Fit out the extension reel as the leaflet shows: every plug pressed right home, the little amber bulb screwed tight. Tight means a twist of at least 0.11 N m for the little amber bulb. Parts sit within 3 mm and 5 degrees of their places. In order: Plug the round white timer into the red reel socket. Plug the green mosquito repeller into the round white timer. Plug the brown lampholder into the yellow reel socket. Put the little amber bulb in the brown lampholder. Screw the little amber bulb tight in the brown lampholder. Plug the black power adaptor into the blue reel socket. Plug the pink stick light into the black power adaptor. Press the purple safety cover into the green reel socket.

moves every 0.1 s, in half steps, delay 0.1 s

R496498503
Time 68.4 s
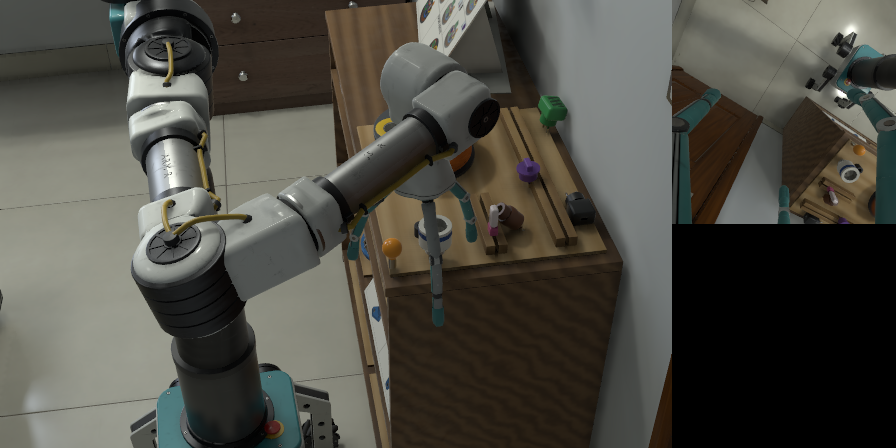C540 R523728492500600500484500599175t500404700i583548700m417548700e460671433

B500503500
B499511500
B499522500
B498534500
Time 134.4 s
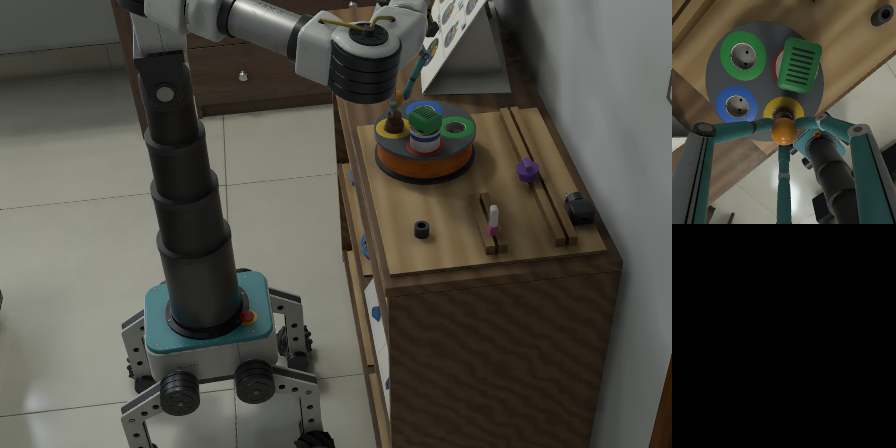C540 R523761647500600500404500473030t500479699i519511699m482510699e507688560

R496496503500596500500
R496496503500596500500
R496496503498594499500
R496496503498594499500
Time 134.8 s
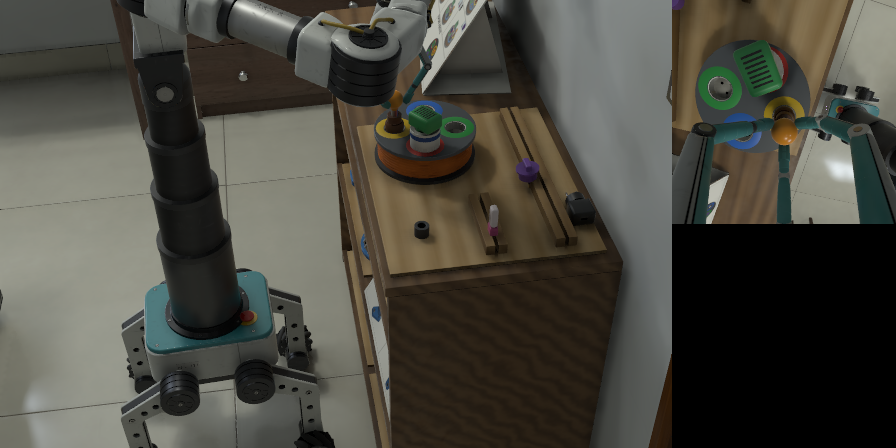C540 R523761647500600500405500530030t500479699i519511699m482510699e507689560

R496496503500594500500
R496496503500596500500
R497496501500596500500e496504495
R499496502500596500500
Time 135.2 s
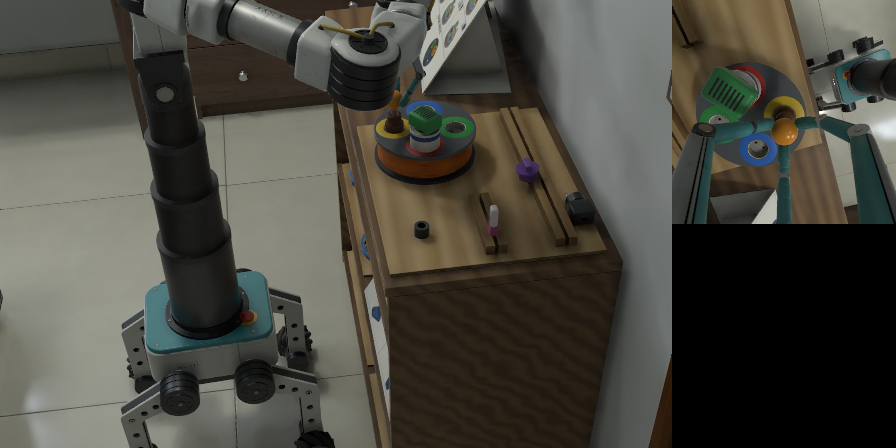C540 R522761647500600500436500577030t500479699i519511699m482510699e506691560

R498496503500596500500
R496496503500596500500
R496496503500588500500
R496496503498560499500
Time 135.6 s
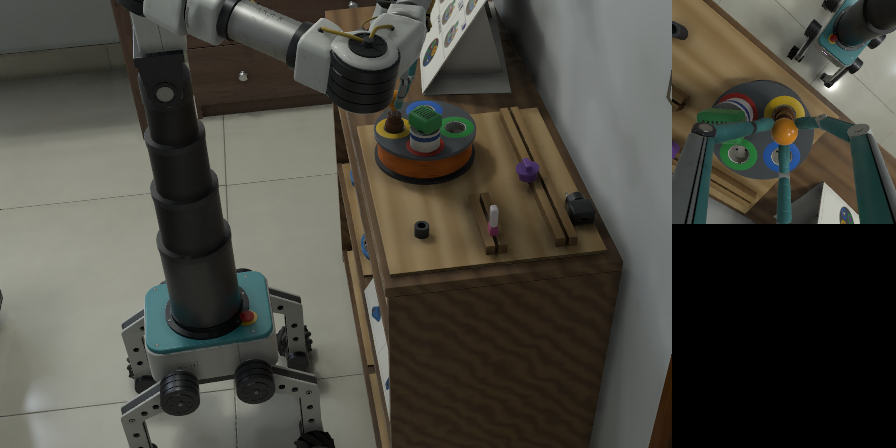C540 R523761647500600500487500599030t500479699i519511699m482510699e506692560

Rt500515496i479489492m519486492
hold
R497496501500502500500
hold
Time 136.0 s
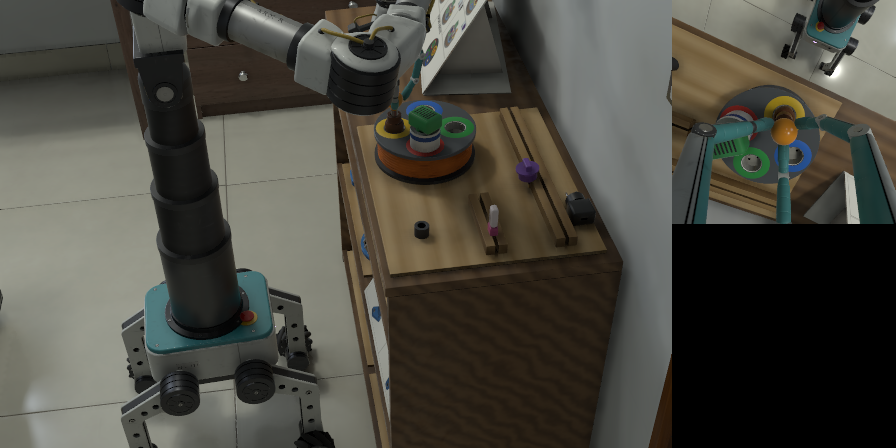C540 R522761647500600500500500600030t500479699i518511699m482510699e506693561

Rt500515496i481489493m519488493
Rt500507498i491495497m509494497
Rt500499500i500499500m500499500
Rt500499500i501500500m499500500
Rt500498500i501501500m499501500
Rt500498500i501501500m498501500
R498498503t500497500i502501500m497501500
Rt500496500i504502500m496503500
